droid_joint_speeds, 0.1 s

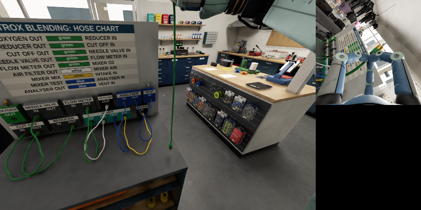R joints 35 -5 72 106 89 -18, 449 32 661, 53 83 17, 68 -53 51, 0, tips 0 -7 134, 7 3 128, -4 8 134. Torso joints 149. Base. Head -17 32. Camera 69 183 562, 81 -25 -53, -30 -95 0

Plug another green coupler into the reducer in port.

[-0.05, -0.02, 0.02, -0.03, -0.05, -0.01, 0.90, 0.000, 0.000, 0.000, 0.000, 0.000, 0.000, 0.000, 0.000, 0.000, 0.000, 0.009, 0.178, -0.01, 0.00, 0.00]
